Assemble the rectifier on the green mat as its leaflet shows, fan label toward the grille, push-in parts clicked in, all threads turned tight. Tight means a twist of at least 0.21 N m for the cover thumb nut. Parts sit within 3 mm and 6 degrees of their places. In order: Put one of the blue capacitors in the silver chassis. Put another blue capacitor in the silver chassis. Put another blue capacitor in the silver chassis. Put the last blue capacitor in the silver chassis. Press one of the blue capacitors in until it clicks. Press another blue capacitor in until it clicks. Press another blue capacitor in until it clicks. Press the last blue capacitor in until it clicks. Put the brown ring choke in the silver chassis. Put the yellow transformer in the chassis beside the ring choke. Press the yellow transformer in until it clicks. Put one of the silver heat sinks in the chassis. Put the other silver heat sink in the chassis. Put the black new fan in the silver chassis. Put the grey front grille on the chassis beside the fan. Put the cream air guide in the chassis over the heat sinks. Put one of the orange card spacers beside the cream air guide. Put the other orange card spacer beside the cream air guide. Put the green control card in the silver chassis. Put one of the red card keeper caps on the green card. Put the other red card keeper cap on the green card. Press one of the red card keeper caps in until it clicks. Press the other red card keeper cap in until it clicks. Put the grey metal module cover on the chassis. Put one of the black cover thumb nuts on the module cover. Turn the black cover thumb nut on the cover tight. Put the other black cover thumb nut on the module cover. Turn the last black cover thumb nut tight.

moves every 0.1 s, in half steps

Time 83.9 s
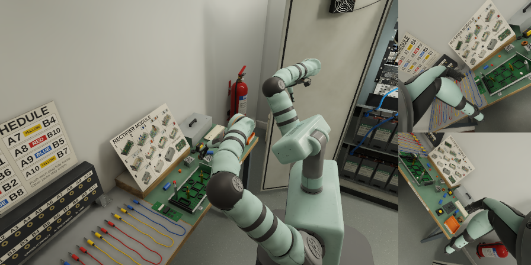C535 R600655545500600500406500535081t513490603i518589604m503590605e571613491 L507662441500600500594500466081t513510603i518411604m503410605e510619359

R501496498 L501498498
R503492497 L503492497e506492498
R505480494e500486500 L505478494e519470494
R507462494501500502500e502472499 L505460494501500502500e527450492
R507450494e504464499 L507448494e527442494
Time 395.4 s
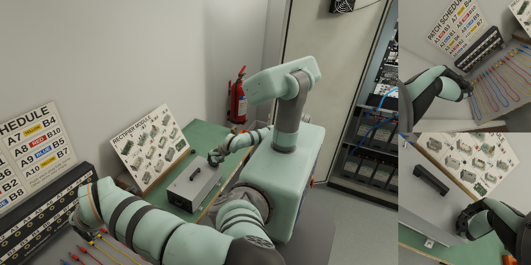C535 R509719495499600499431500572018t508524604i520552605m506556606e598674506 L430633340500600500593500462000t513465604i520459605m505459605e512579289

R505498503500562500500
R504498501500558500500
R504498501501552498500e462558442
R506498500501538498500
hold
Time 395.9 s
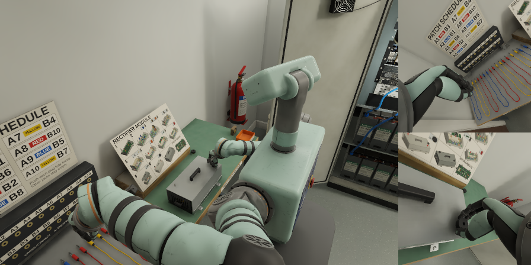C535 R509719496500600500468500595018t509524604i521552605m506557606e589690492 L430633340500600500593500462000t513465604i520459605m505459605e512579289

Rt512527488
R506498500500502500500
hold
Rt507514496i498493498m499490497
Rt499500500i500499500m500499500
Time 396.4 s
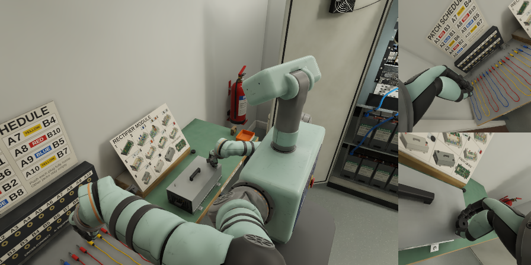C535 R509719496499600500469500595019t509524604i521552605m506557606e588691491 L430633340500600500593500462000t513465604i520459605m505459605e512579289

Rt500499500i500501500m500501500
R506498500t500499500i500502500m500501500
R506498500t501499500i499502500m500502500
Rt501498500i499502500
Rt502492500i499509499m500507499
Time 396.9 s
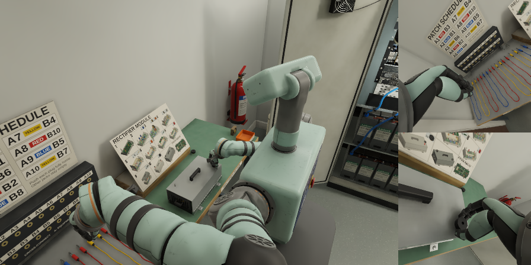C535 R509719496499600500469500595026t509521604i521557606m506561606e588691490 L430633340500600500593500462000t513465604i520459605m505459605e512579289

Rt503491500i499511499m499507499
Rm499504499
Rt502497500i500503500
hold
hold
R498488507
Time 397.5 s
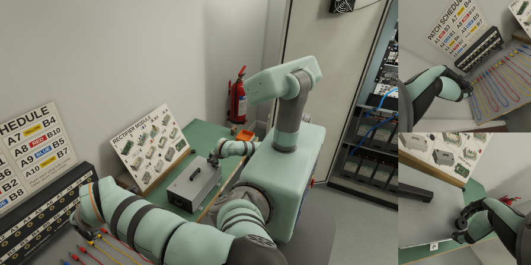C535 R510719496500600500469500595041t512513604i520566605m505566605e589691490 L430633340500600500593500462000t513465604i520459605m505459605e512579289

R491470519
R479470548500498500500
R461490582500494500500e479456556
R450506606500492500500e476444567
R446514616500490500500
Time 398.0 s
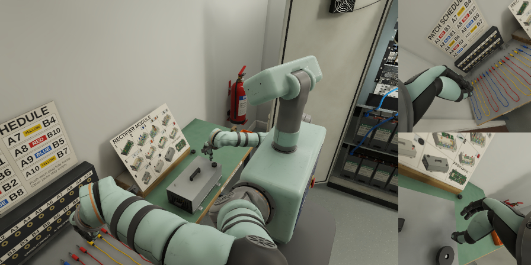C535 R501716512500600500466501594041t512513604i520566605m505566605e583683500 L430633340500600500593500462000t513465604i520459605m505459605e512579289

R446518616501488502500
R448516613502488501500
R449518613502488501500
R449520611501490502500
R454528601503492503500
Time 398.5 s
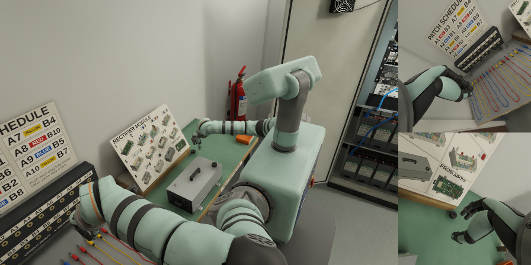C535 R488722540501600499457501590041t512513604i520566605m505566605e570673508 L430633340500600500593500462000t513465604i520459605m505459605e512579289

R463542582503494503500
R476548553502496501500
R490546524
R499534504
R503516497
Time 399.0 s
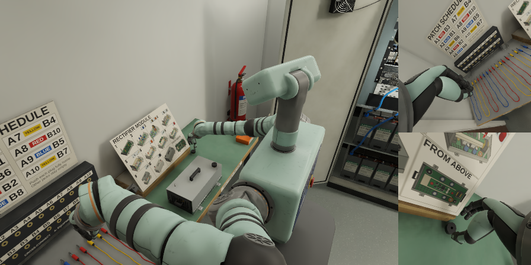C535 R480734555500600500453500589041t512513604i520566605m505566605e558672506 L430633341500600500593500462000t513465604i520459605m505459605e512579289

R504502499
hold
hold
R502520499
R502538499
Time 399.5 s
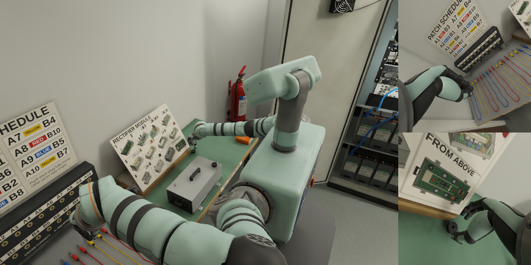C535 R480737555500600500453500589041t512513604i520566605m505566605e557673505 L430633340500600500593500462000t513465604i520459605m505459605e512579289

R502538499
R502530499500498500500
R501516498
R502502499
hold
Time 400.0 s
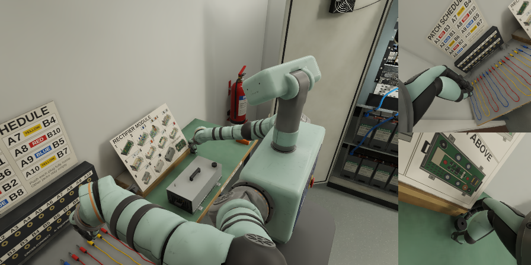C535 R480744555500600500453500588041t512513604i520566605m505566605e553674503 L430633340500600500593500462000t513465604i520459605m505459605e512579289

hold
Rt500503500i500497500m500497500
Rt500505500i500495500m500495500
Rt500505500m500495500
Rt500504500i500495500m500495500
Rt500504500i500496500m500495500
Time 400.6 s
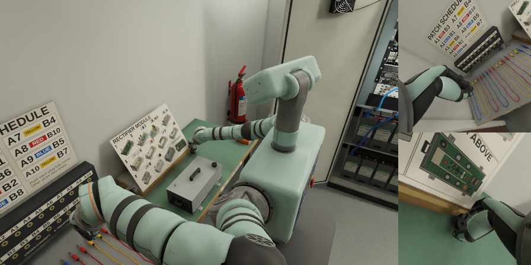C535 R480744555500600500453500588029t512518604i520560605m505559605e553674503 L430633340500600500593500462000t513465604i520459605m505459605e512579289

Ri500496500m500495500
Rt500503500i500496500m500495500
Rt500504500i500496500m500495500
Rt500499500i500496500m500500499
Ri500496500m500501499
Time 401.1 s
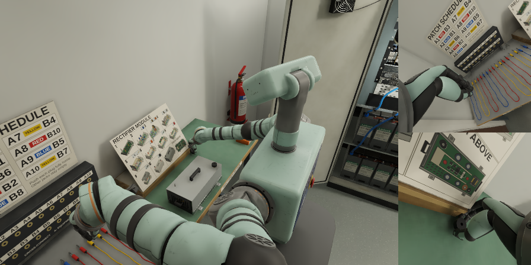C535 R480744555500600500453500588024t512519605i521555605m505556605e553674503 L430633340500600500593500462000t513465604i520459605m505459605e512579289

Rt501506499i499499500m500496499
Rt501514497i499497499m500492498
R502492499m500493498
R502470499t501514497i499495498m500493498
R501442496500496500500t501514496i499494498m500493497e530484523
